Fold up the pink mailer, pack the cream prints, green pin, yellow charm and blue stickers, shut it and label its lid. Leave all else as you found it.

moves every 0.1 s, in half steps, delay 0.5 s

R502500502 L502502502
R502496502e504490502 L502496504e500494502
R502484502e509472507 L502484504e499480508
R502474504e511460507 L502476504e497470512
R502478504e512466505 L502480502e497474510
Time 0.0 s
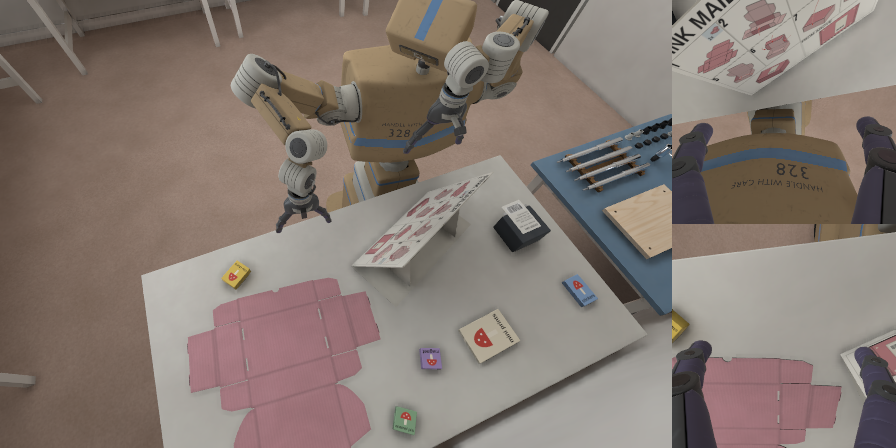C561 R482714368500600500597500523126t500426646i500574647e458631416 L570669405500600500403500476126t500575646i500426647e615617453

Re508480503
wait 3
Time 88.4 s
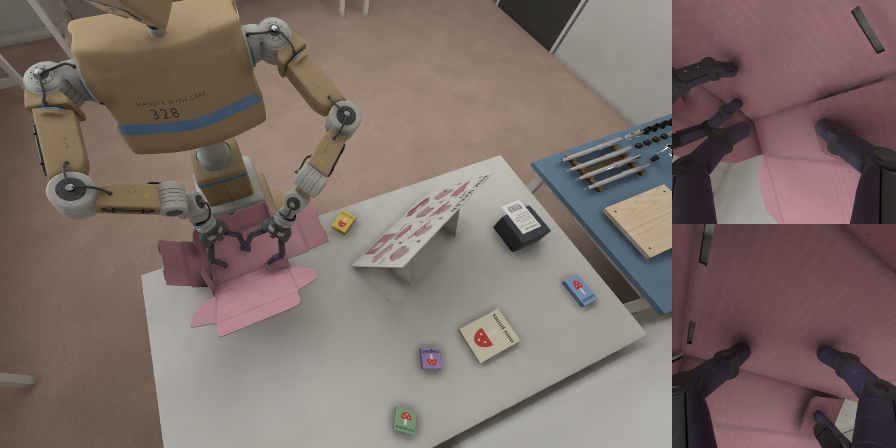C561 R422754360532591475562500578059t500462646i500538646e354667359 L447745356447574459584539462058t500537646i500462647e509675430

L508480529498506500500t500502501
L521472544500508500500
L532470553502510500500t500501500
L546478554502510500500
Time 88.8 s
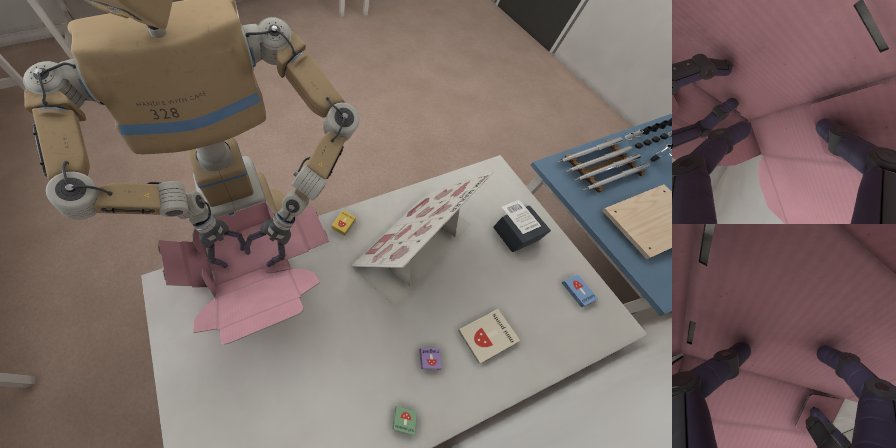C561 R422754360533591475562500578059t500462646i500538646e354667359 L446746355447574459584539463059t500537645i500462647e508676430

Rt500501500 L558490549500508500500t500499500
L561498537t500499500
L554504526504498502500
L537506519521482514500
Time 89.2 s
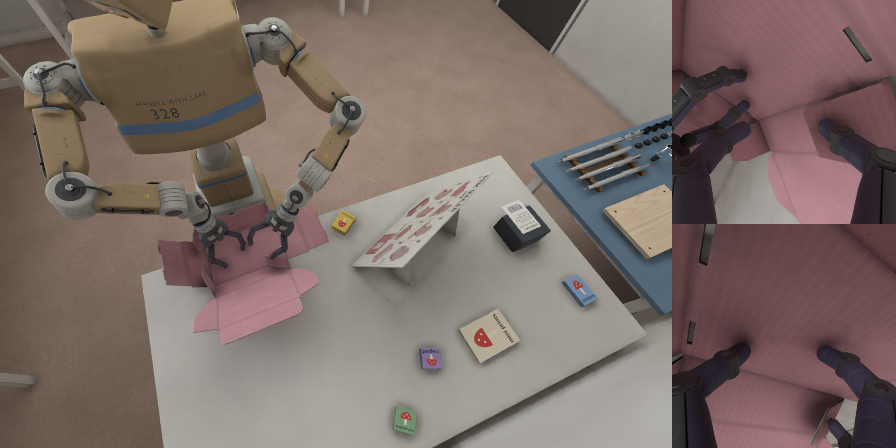C561 R422754360533591475562500578059t500462646i500538647e354667359 L449741362446574460583538459061t500539646i500462647e513674434

L521504516536468525500
L511502515546460530500
Rt500502501 L511502515548458532500e500500500
L511502515548456532500
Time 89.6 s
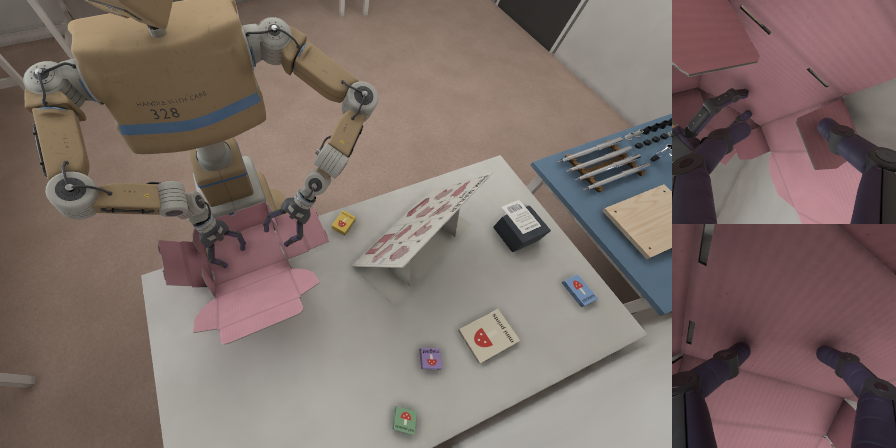C561 R423754360533591475562499578059t500461646i500538647e354667359 L462738371445574463581538456060t500539646i500462647e522670444

Ri500503502 L511502515550456532500
L511502515549456534500
L511502515549456534500
Ri500503501 L513500515550458532500
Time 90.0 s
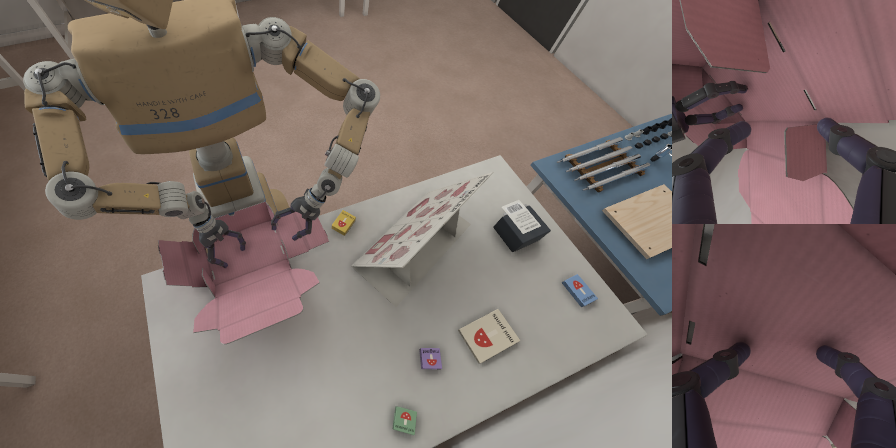C561 R423754360533591475562499578059t500461646i500538647e354667359 L466739375439573469579561490060t500539646i500462647e523670447

L513500515548458532500
L511500513548458532500
Rt500501500 L511502515548458532500
L511502513550458532500
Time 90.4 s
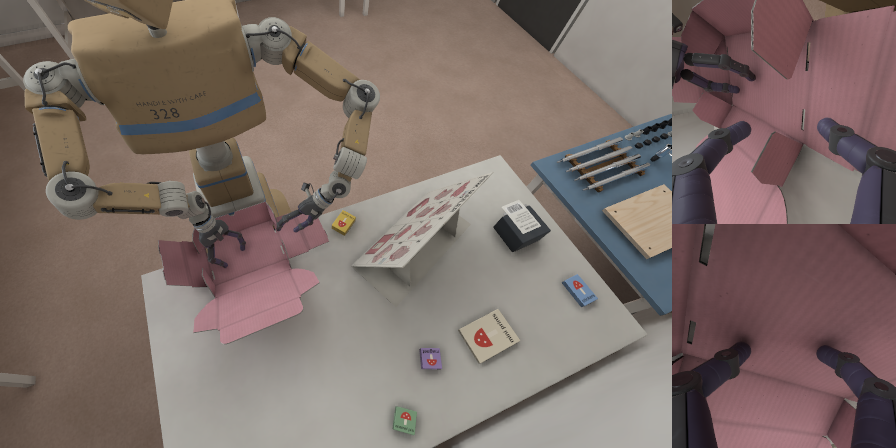C561 R422754360532591475562500578059t500462646i500538647e354667359 L469739378431568473557573539060t500539646i500462647e523671448

L511502513550458532500
L511500513550458532500
L513500513548458530500
L511500511544460530500
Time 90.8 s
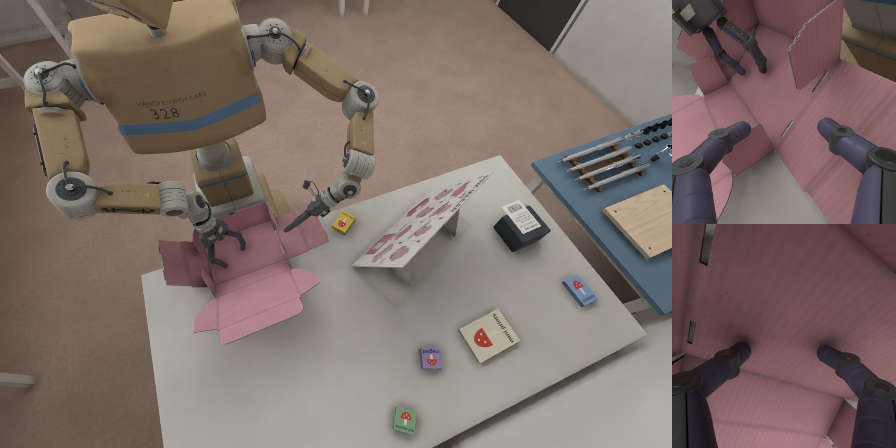C561 R422754360532591474562500578059t500462646i500538647e354667359 L471738381425561474526563573060t500539646i500462647e523674450

L509502511540464527500
L505502506525480516500
hold
Rt500501500i500503502
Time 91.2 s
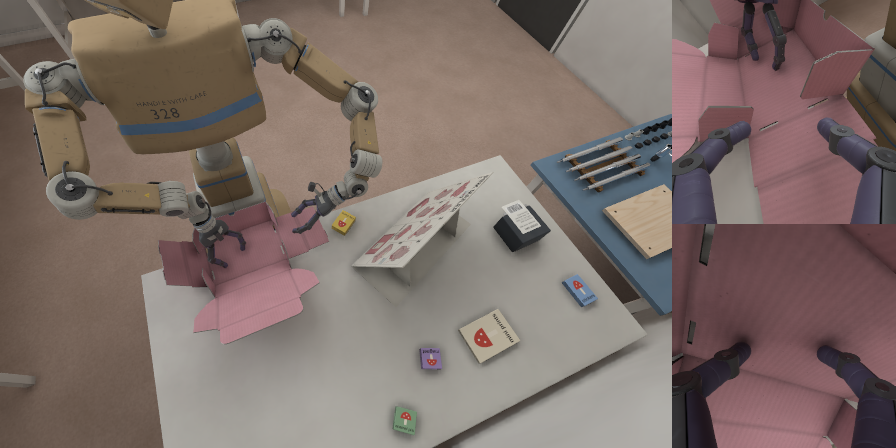C561 R422754360532591474562500578059t500462646i500538646e354667359 L474738384420552470482527595060t500539646i500462647e522678454

L498502502498500500500
hold
hold
Rt500501500
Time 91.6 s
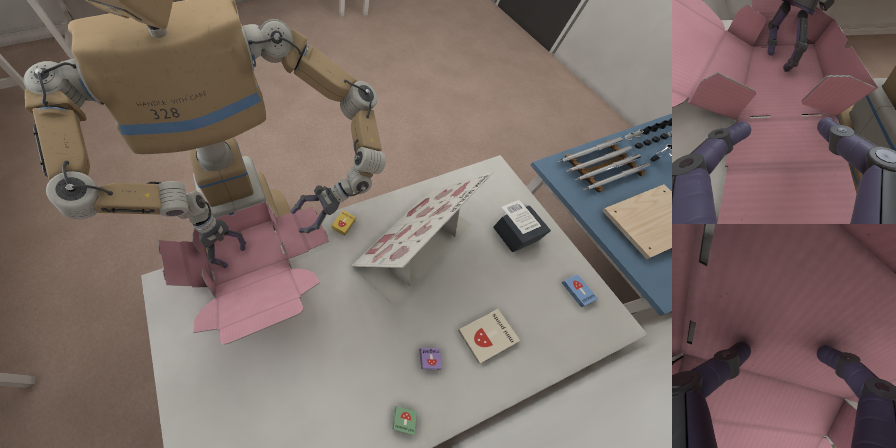C561 R422754360532591474562500578059t500462646i500538646e354667359 L476738385419547465460500592060t500539646i500462647e522681459

Lt500510501i500490501
Ri500504502 Lt500531498i500469498
Lt500550489i500448489
Rt500501501 Lt500547483i500448482
Lt500533482i500466484
Lt500516488i500482488
